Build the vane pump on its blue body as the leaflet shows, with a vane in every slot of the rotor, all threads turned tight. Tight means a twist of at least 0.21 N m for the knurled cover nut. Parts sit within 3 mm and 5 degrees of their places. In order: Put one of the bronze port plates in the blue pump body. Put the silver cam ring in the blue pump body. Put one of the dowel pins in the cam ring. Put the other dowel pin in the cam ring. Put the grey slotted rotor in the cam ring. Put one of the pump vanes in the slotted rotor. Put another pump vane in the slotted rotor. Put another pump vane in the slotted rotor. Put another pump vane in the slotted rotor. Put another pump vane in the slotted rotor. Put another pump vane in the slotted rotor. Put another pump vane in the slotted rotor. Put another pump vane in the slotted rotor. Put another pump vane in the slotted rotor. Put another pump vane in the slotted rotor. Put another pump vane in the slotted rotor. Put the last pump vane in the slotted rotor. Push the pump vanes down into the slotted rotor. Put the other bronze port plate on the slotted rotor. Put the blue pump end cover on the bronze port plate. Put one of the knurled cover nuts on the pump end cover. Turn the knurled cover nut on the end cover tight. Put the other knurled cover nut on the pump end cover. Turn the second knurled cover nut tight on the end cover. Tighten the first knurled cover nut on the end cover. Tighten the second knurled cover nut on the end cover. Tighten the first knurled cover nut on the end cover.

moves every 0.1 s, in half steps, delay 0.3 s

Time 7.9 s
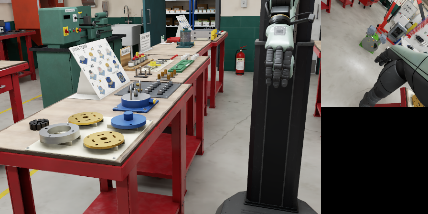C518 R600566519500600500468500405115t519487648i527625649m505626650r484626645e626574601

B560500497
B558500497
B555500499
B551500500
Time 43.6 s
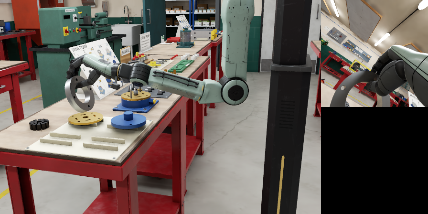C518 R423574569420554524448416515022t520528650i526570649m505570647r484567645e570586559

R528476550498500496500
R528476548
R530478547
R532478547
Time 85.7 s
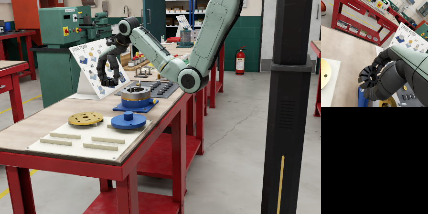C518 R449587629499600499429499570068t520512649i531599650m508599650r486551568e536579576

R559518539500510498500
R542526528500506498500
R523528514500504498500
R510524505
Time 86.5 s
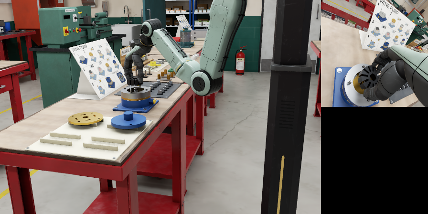C518 R473593645500600499440501580068t520512649i531599650m508599650r486551568e548582576

R502496500
hold
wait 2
R500500498
R498504498
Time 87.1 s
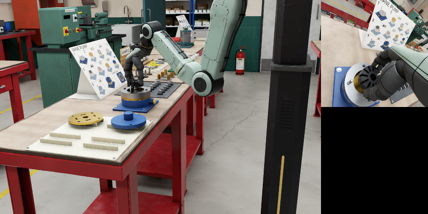C518 R474594646500600500440500580068t520512649i531599650m508599650r486551568e549583575

R498508498500500498500
R500512500
R500516500
R500514498i497485499m500485497
R500512498
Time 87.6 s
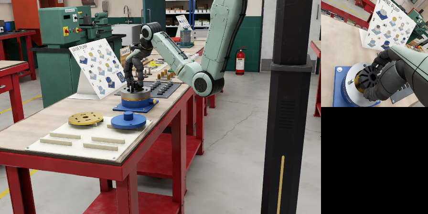C518 R473596645501600500440501580068t520512649i531599650m508599650r486551568e549583575

R500510500
R500506500
hold
R500498498
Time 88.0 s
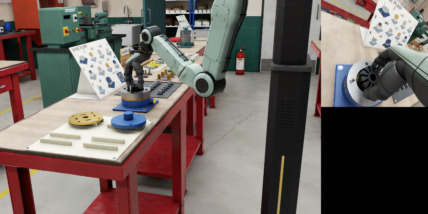C518 R473600645501600500440501580068t520512649i530599650m508599650r486551568e551583574

hold
hold
hold
hold
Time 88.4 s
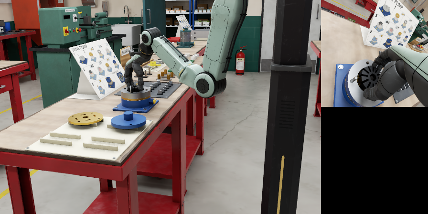C518 R473601645501600500440501580068t520512649i530599650m508599650r486551568e551583573

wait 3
R500500498t501515499i500492500m500492499
Rt501500500i500499500m500499500
Rt500499500i500501500m500501500
hold
Rt500499500i500502500m500502500r500500501
Rt500496500i500505500m500505500r500498505
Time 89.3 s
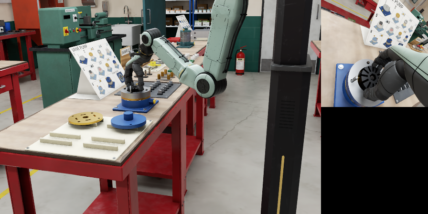C518 R473602645501600500440501580070t520511649i530600650m508600650r486551568e551583573

Rt499493500i501508500m500508500r500499506
Rt499493500i501508500m500508500r500499506
Rr500499506
Rr500498505
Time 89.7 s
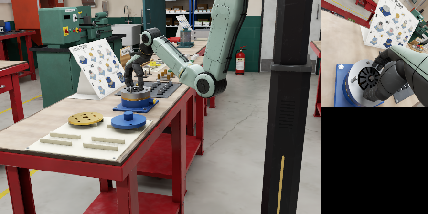C518 R473601645501600500440501580073t520509649i530602650m508602650r487551569e551583573

R500496500r500499504
R500492500
R500482500
R500470500
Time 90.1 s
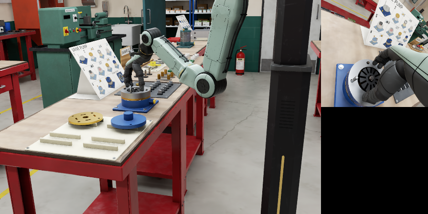C518 R473601645501600500440501580088t519503649i531610650m508609650r487549578e551583573

R500458500
R500452500
R500456500
R500468500
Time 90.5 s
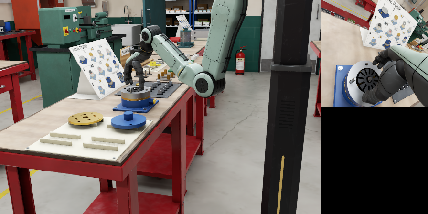C518 R473597645501600500440501580088t519502649i531610650m508610650r487549579e550583574

R500482500
hold
hold
hold
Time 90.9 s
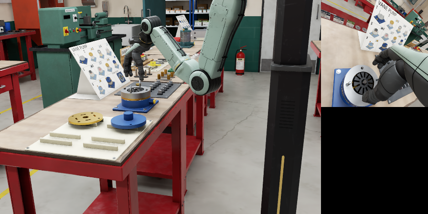C518 R473588645501600500440500580088t519502649i531610650m508610650r487549579e546582578

hold
hold
R500500502
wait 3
R500496500
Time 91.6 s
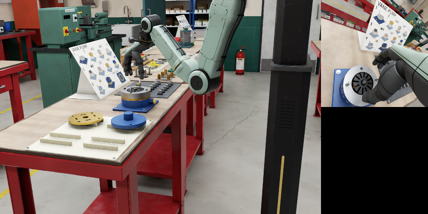C518 R473588645501600500440501580088t519502649i531610650m508610650r487549579e546581578

R500484500e498484502
R500470500e500468500
R500458500e498458502
R500448500e494456505
R500452500e496458504
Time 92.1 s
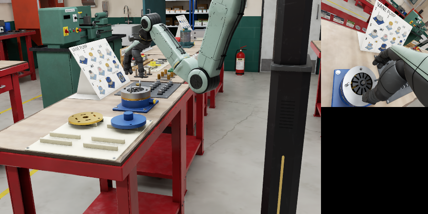C518 R473585645501600500440501580088t519502649i531610650m508610650r487549579e545580578

R500458500e498460502
R500464500e500462500
R500464500e500462500
R500464498e500462500
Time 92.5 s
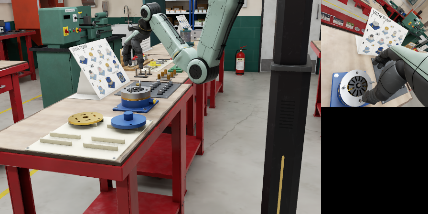C518 R473575645501600500440501580088t519502649i531610650m508610650r487549579e545571579

R500464500e500462500
R500464500e500462500
R500472500e504464496
R500486500e506476495
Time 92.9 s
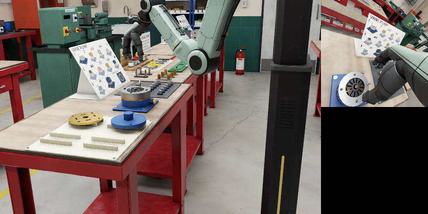C518 R473566645501600500440501580088t519502649i531610650m508610650r487549579e545562579

hold
hold
hold
hold
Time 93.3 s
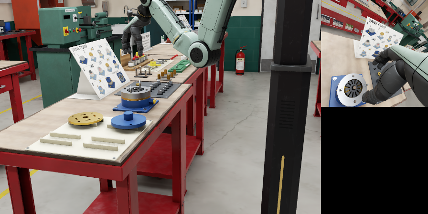C518 R473561645501600500440501580088t519502649i531610650m508610650r487549579e546555578

hold
B500500498
B499500494
B498500489
B497500484
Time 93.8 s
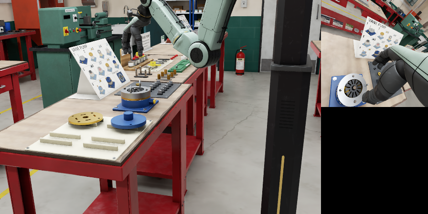C518 R473562645501600500440501580088t519502649i531610650m508610650r487549579e546555578

B496500479
R502500500 B495500474
B494500470
B493500466
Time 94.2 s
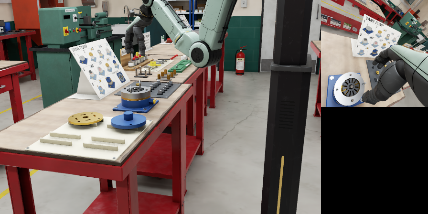C518 R477562649501600500443501582088t519502649i531610650m508610650r487549579e547555579

R502498500 B493500462
B492500458
B491500454
B490500450
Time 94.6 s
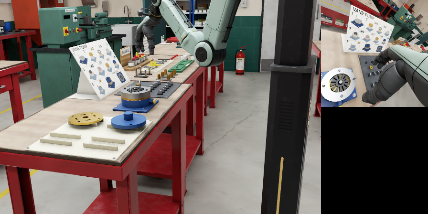C518 R488562657501600500450501587088t519502649i531610650m508610650r487549579e552555582

B490501446
R502500502 B489501443
R500500502500502500500 B489501442
R500500500 B488501440
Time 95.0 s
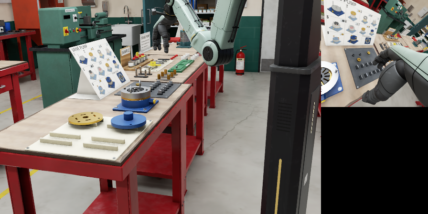C518 R505562667501600499461501592088t519502649i531610650m508610650r487549579e560555585

B488501437
B487501435
B487501433
B487501432
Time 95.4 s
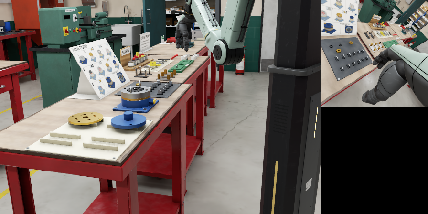C518 R531562678501600499479501598088t519502649i531610650m508610650r487549579e571555587

B487501431
B487501431
B487501431
B487501431
